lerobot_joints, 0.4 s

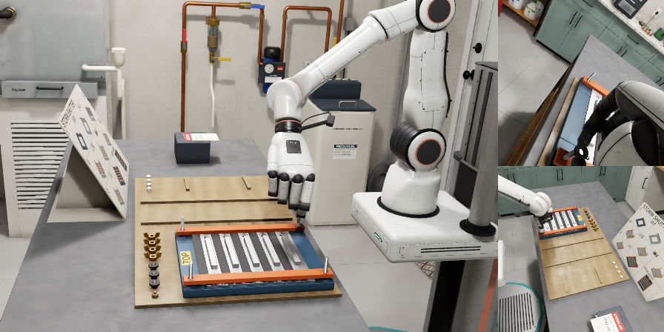R joints -2 -2 130 28 66 -129, 426 148 76, 0 0 -100, 9 100 0, 7, tips 25 45 154, 26 82 157, 9 64 90, -14 61 80, -31 59 73. Torso joints 475. Base. Camera 795 1361 645, -19 -92 -34, -98 18 5
{"j1.pos": -1.9, "j2.pos": -1.7, "j3.pos": 130.0, "j4.pos": 27.9, "j5.pos": 66.4, "j6.pos": -129.2, "grip.pos": 5, "thumb_x.pos": 24.6, "thumb_y.pos": 45.0, "thumb_z.pos": 154.5, "index_x.pos": 26.0, "index_y.pos": 82.2, "index_z.pos": 156.6, "middle_x.pos": 9.1, "middle_y.pos": 63.5, "middle_z.pos": 90.4, "ring_x.pos": -14.2, "ring_y.pos": 60.9, "ring_z.pos": 80.3, "little_x.pos": -31.0, "little_y.pos": 58.9, "little_z.pos": 72.9, "t1.pos": 475.1, "forward.pos": 0.0, "left.pos": 0.0, "turn_left.pos": 0.0}

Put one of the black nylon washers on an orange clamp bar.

{"j1.pos": -2.2, "j2.pos": -1.3, "j3.pos": 130.9, "j4.pos": 29.1, "j5.pos": 65.0, "j6.pos": -129.8, "grip.pos": 0, "thumb_x.pos": 24.4, "thumb_y.pos": 49.0, "thumb_z.pos": 152.9, "index_x.pos": 26.6, "index_y.pos": 78.3, "index_z.pos": 155.0, "middle_x.pos": 9.1, "middle_y.pos": 62.7, "middle_z.pos": 90.0, "ring_x.pos": -14.4, "ring_y.pos": 61.3, "ring_z.pos": 80.0, "little_x.pos": -30.5, "little_y.pos": 58.9, "little_z.pos": 72.9, "t1.pos": 475.1, "forward.pos": -0.1, "left.pos": 0.0, "turn_left.pos": 0.0}
